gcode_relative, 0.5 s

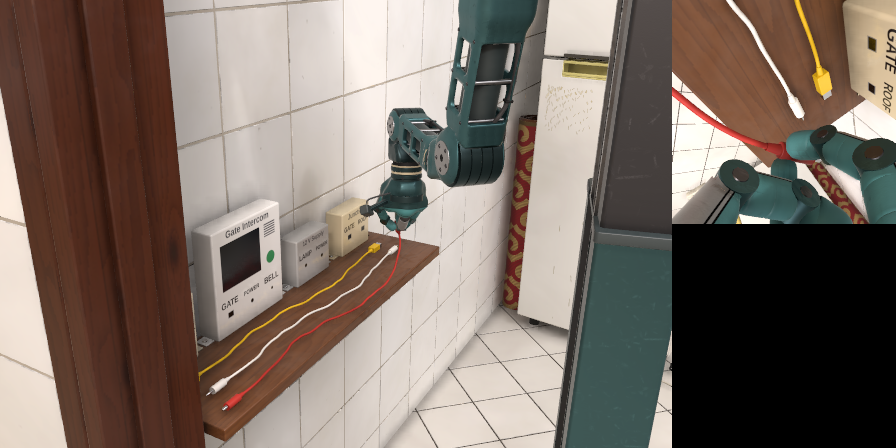R 279 -336 88, 20 -50 -85, 29 -80 53, 19, tips 0 30 105, 10 6 149, -11 7 149. Base. Camera 12 959 611, 28 -89 -36, -96 -29 -1

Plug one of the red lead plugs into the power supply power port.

G91 G1 X8.5 Y16.3 Z14.9 A-1.7 B-0.3 C20.6 S15.7
